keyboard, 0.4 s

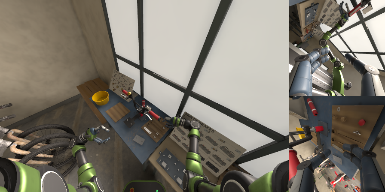R 189 774 455, -61 72 33, 62 69 -38, 30, tips 0 -24 145, 12 23 147, -12 23 147. L -255 650 288, 99 -9 -9, 0 -69 73, 40, tips 0 29 146, 12 -28 147, -12 -28 146. Base. Camera 1703, 0 69 72, 100 0 0

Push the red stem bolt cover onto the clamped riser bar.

R> d20 f38 w26 k17 e14 l17
